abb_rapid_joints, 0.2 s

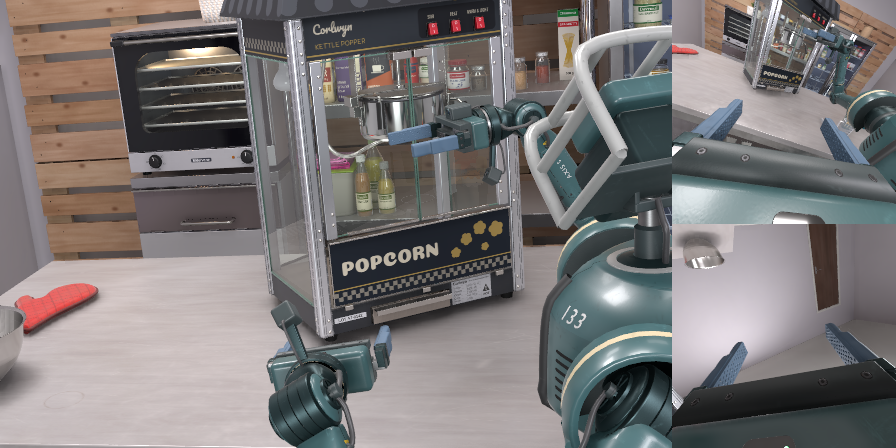R joints -15 74 74 119 -71 62 -1, 370 -392 472, 89 45 -7, -45 89 0, 110. L joints 40 33 -13 117 -69 67 -23, 408 69 317, 5 -100 -7, -99 -6 13, 110. Torso joints 321. Camera 138 1166 781, 22 -94 -27, -98 -20 -9
T_ROB_R: MoveAbsJ [-15.2,73.8,74.1,118.6,-71.1,62.1,-0.8], vmax, fine, tool0;
T_ROB_R: g_MoveTo 110.0;
T_ROB_L: MoveAbsJ [40.2,32.7,-13.1,117.1,-69.1,67.5,-23.0], vmax, fine, tool0;
T_ROB_L: g_MoveTo 110.0;
Set_torso [320.8];

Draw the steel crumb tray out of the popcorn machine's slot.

T_ROB_R: MoveAbsJ [-15.2,73.7,74.1,118.7,-71.2,62.1,-0.8], vmax, fine, tool0;
T_ROB_L: MoveAbsJ [40.3,32.9,-13.2,117.1,-69.0,67.3,-23.0], vmax, fine, tool0;
Set_torso [346.2];
